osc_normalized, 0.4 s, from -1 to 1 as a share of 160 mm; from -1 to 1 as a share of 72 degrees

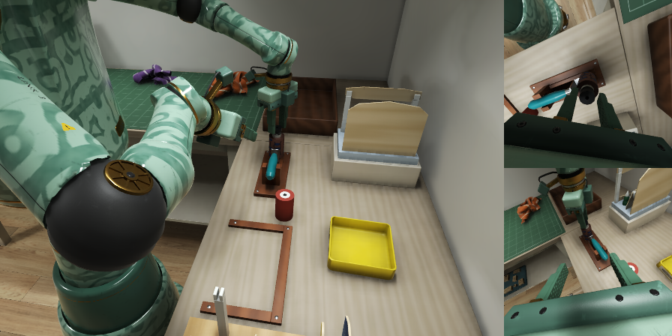R 385 -25 219, 47 63 -62, 80 -60 0, 75. L 520 156 121, 0 0 -100, 80 59 0, 35. Base. Camera 333 -662 580, 11 80 -58, 99 -15 -2

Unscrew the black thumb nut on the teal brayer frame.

[0.000, 0.000, 0.000, 0.000, 0.000, 0.000, -0.36, -0.005, 0.003, -0.002, 0.000, 0.001, -0.004, 0.63, 0.000, 0.000, 0.000]
